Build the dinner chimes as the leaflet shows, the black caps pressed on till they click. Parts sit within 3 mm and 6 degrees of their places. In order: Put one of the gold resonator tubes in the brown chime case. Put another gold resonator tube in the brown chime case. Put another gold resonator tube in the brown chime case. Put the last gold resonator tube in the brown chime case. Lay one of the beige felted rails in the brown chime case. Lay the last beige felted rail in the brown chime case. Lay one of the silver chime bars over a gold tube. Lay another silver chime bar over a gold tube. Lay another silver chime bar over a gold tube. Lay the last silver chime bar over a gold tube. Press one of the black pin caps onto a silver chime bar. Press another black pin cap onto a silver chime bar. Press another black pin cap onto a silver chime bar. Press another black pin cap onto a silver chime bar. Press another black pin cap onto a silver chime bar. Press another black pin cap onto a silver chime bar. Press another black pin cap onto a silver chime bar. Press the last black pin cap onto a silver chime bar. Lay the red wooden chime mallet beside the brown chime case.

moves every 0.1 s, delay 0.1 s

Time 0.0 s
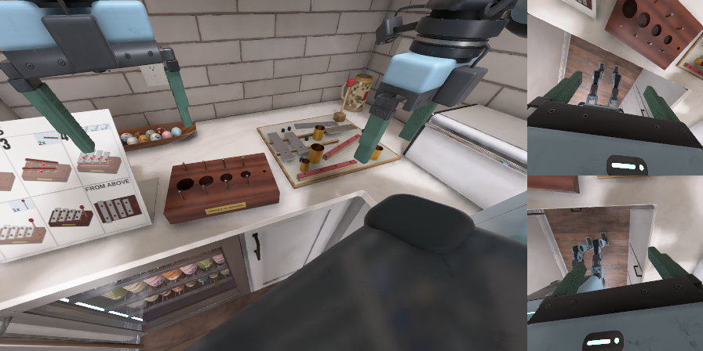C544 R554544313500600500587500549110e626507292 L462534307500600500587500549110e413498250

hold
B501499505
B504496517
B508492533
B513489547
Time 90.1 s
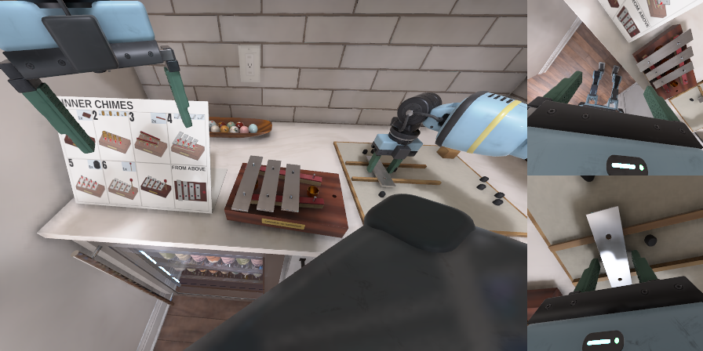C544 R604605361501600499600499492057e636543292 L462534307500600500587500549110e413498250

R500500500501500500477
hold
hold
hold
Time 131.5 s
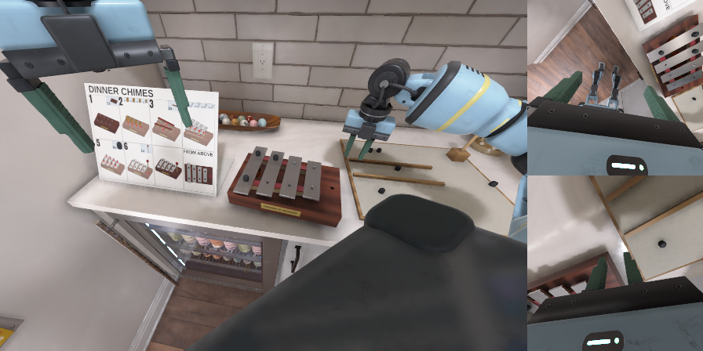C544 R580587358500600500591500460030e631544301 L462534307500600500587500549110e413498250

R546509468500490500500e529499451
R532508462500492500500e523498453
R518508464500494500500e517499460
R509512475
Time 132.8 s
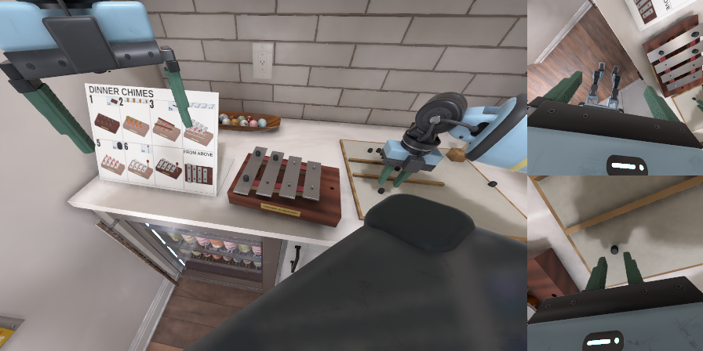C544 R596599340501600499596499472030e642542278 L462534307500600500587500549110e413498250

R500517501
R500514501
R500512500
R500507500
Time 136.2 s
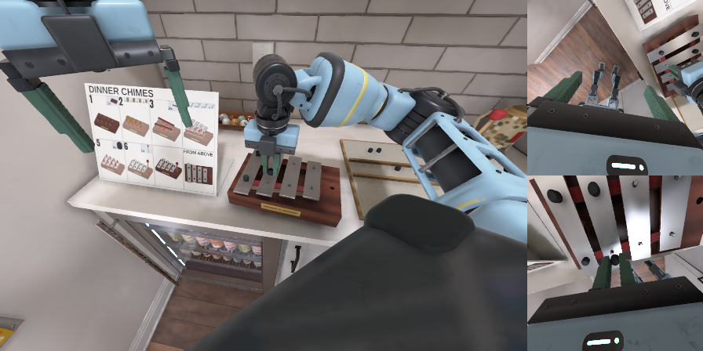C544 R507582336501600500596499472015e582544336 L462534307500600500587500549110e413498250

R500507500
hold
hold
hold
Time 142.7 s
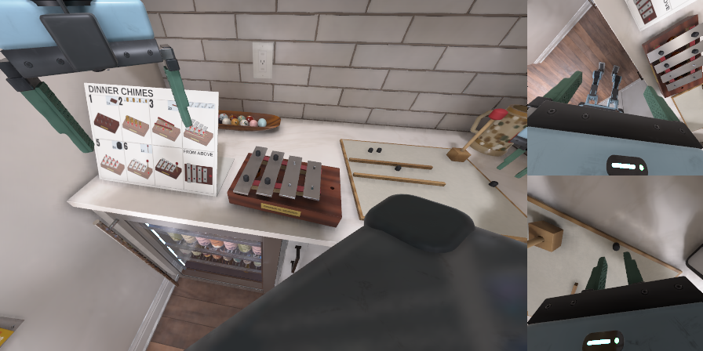C544 R690594345500600500548500412030e638542288 L462534307500600500587500549110e413498250

hold
hold
hold
hold
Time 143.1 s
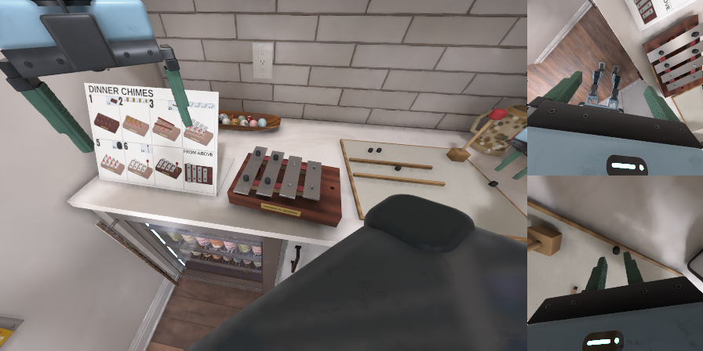C544 R690595345500600500548500412030e638542288 L462534307500600500587500549110e413498250

R500502500
R499510499
R499517498
R499519498
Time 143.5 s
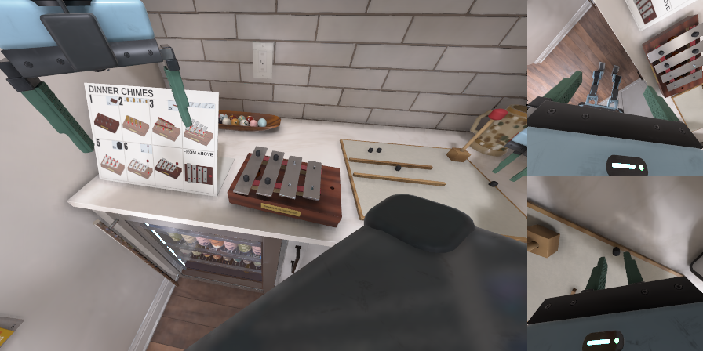C544 R690599345501600500548499412030e639543287 L462534307500600500587500549110e413498250

R499518499
R500515500
R500512500499500500500
R500507500
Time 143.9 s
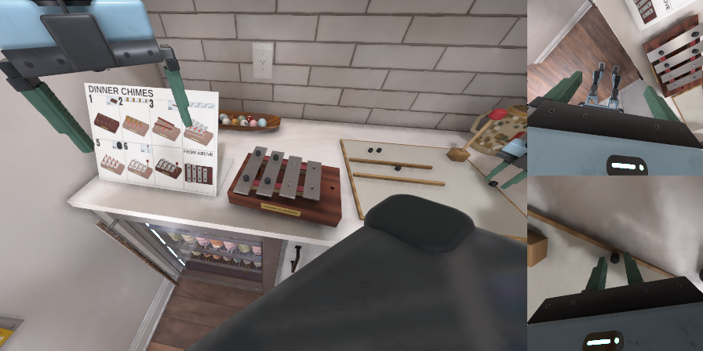C544 R690606344501600499548499412030e639544287 L462534307500600500587500549110e413498250

R500503500
hold
hold
R500499500500500500478
hold
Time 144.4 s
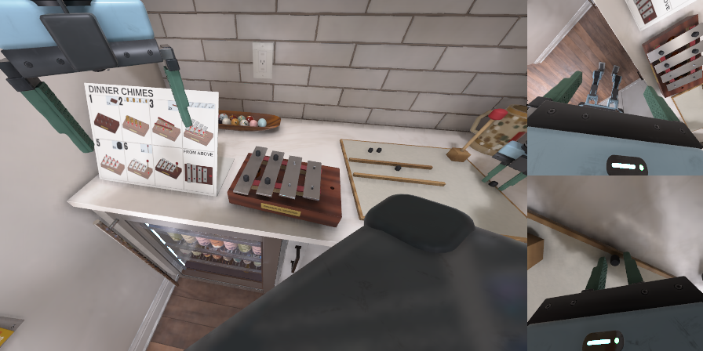C544 R690606344501600499548499412030e638544287 L462534307500600500587500549110e413498250

R500500500
hold
R500498500
R500486500
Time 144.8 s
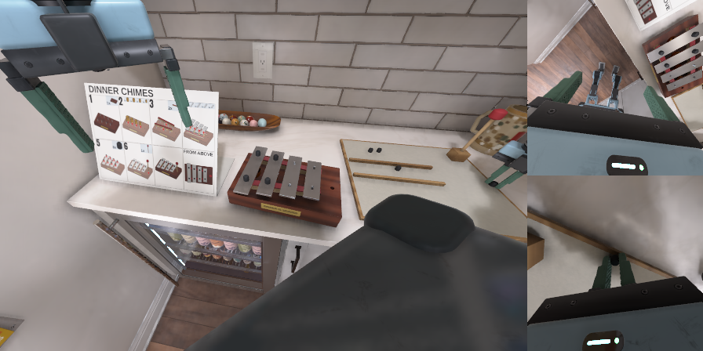C544 R690606344501600499548499412015e638544287 L462534307500600500587500549110e413498250

R498473500e502497494
R485464500
R471462501
R458473501500498500500
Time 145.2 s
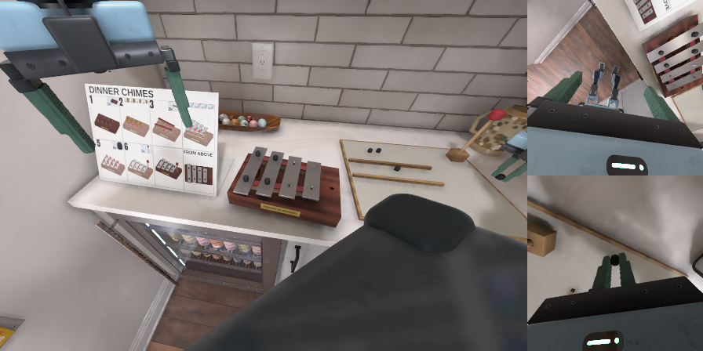C544 R685594345501600499548499412015e641542281 L462534307500600500587500549110e413498250

R448488502500497500500
R441495503500497501500
R437496503500497501500e503502487
R435496502500497501500e502503493
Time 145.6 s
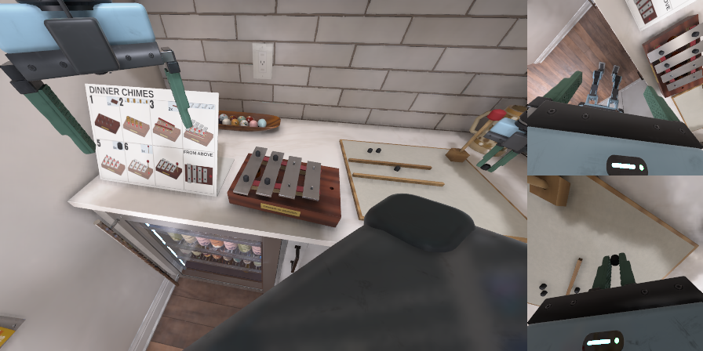C544 R662588347502600500551499414015e643541272 L462534307500600500587500549110e413499250

R435495502499497501500e500502500
R435495503499497501500e498500507
R435497503499496501500e497502512
R435496503500496501500
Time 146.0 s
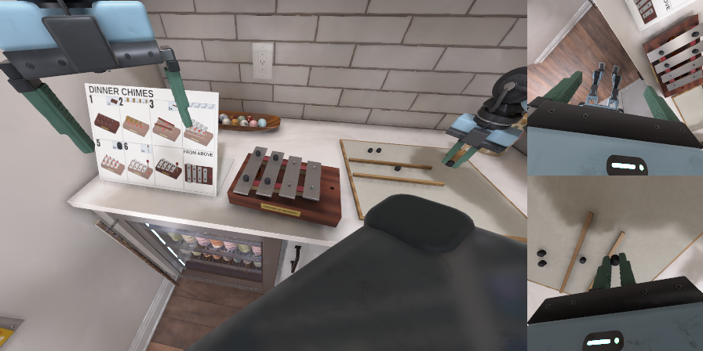C544 R635585348502600500555499417015e643540273 L462534307500600500587500549110e413498250

R436495503500497501500
R436496502499497501500
R435495502499497501500
R436495503500497501500
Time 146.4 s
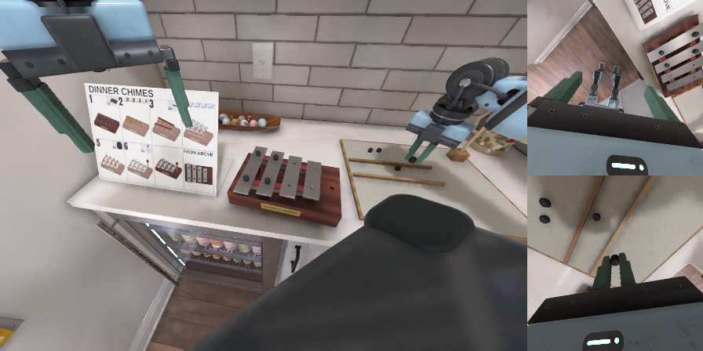C544 R606584350501600500559499419015e640541284 L462534307500600500587500549110e413498250

R437496503500497501500
R437496503500496500500
R437495503500496500500
R438495503500497501500
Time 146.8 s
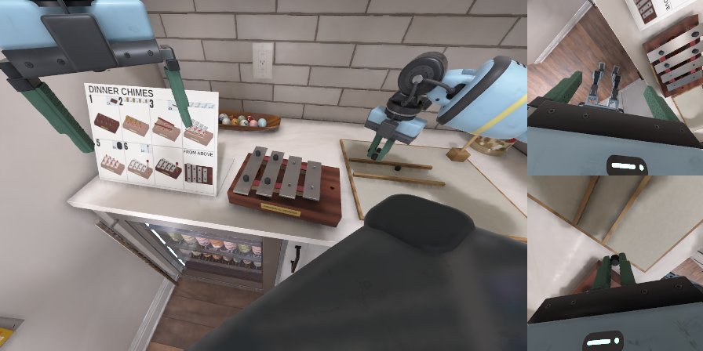C544 R578582352501600500563499423015e630543302 L462534307500600500587500549110e413498250

R438495503500497501500e464503542
R437495503500497500500e459500541
R438495503500497500500
R444496503500497500500
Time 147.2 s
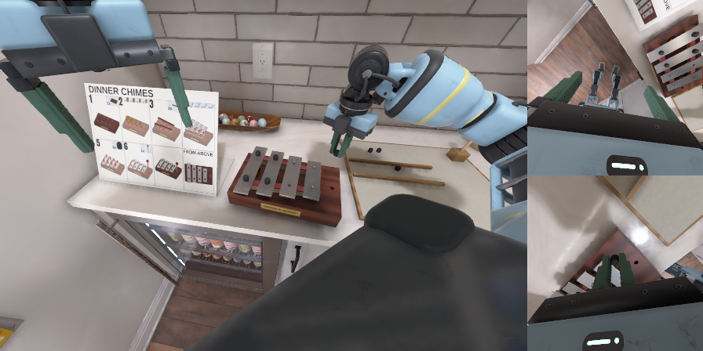C544 R550579354501600500567499426015e612544321 L462534307500600500587500549110e413498250

R453496502
R465501501500499501500
R475506501500499501500
R484512501
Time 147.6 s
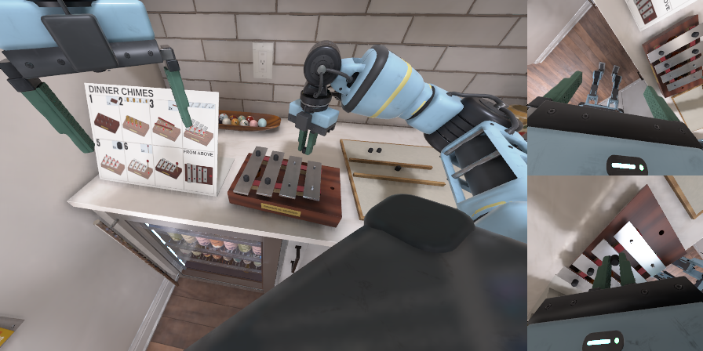C544 R531579356501600500569499427015e599545329 L462534307500600500587500549110e413498250

R491516501
R497513501
hold
hold
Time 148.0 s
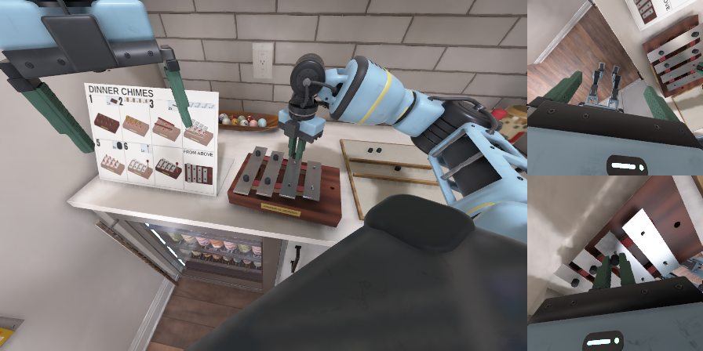C544 R528585356501600500569499428015e598547330 L462534307500600500587500549110e413498250

hold
hold
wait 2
R500503499
R500506499
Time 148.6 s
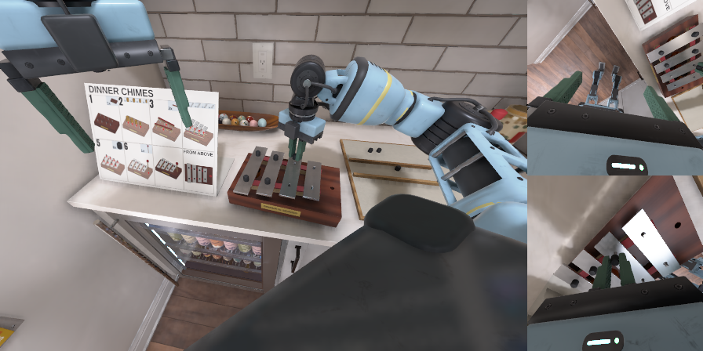C544 R528585356501600500569499428015e598547330 L462534307500600500587500549110e413498250

R500508500
R500507500
R500507500
R500508500
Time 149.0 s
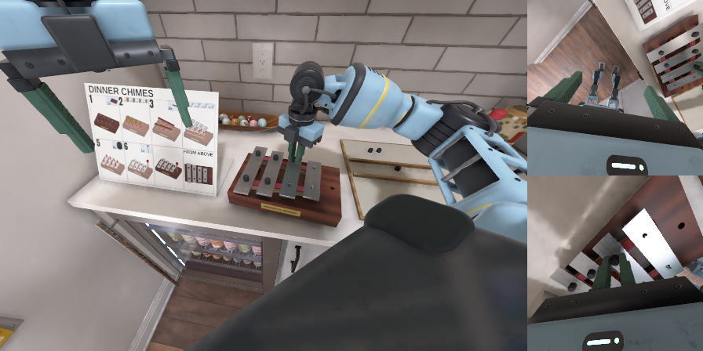C544 R528588356501600500569499428015e598548329 L462534307500600500587500549110e413498250

R500509500
R500508500
hold
hold
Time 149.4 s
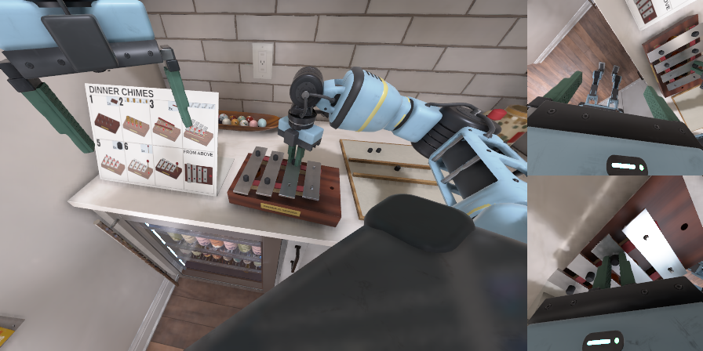C544 R528590356501600500569500428015e599549330 L462534307500600500587500549110e413498250

R500502500
R500498500
R500497500
hold
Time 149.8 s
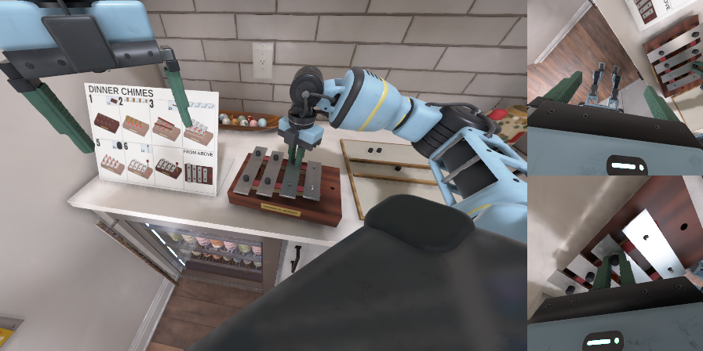C544 R528589355501600500569499428015e599549329 L462534307500600500587500549110e413498250

hold
hold
hold
R500500500
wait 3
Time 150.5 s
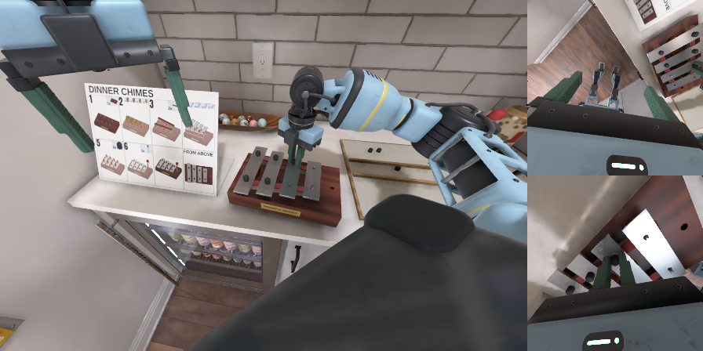C544 R528590356501600500569499428015e599549329 L462534307500600500587500549110e413498250

R500500500500500500510
R500500500500500500509
hold
hold
R501495500
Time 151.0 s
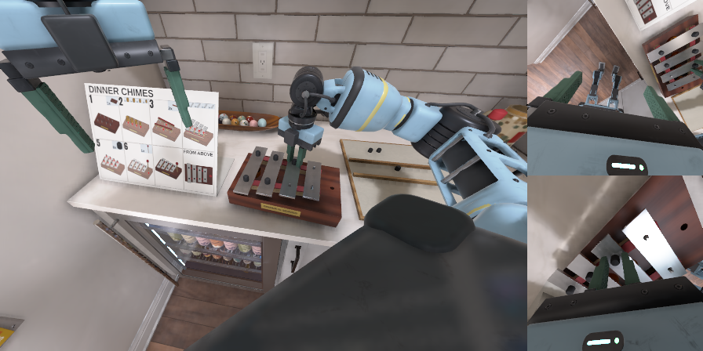C544 R528589356501600500569499428024e599549329 L462534307500600500587500549110e413498250

R504481500
R515474502500499500506
R536482504500496500500
R554494506500493500500
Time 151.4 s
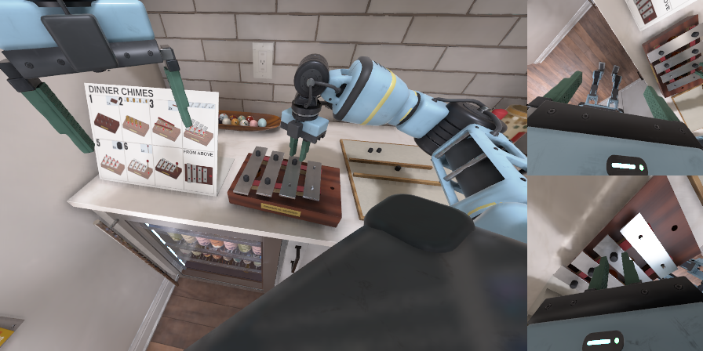C544 R533582356501600500570500429030e604546327 L462534307500600500587500549110e413498250

R562503507500491500500
R563507506500490500500
R562508506500489500500
R562508507500489500500
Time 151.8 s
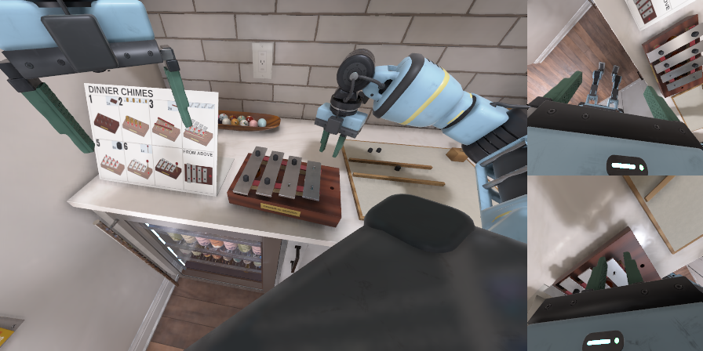C544 R560583358500600500579500439030e622545312 L462534307500600500587500549110e413498250

R563508507500489499500
R563508507500488499500
R563508507500488500500
R562508507501489500500
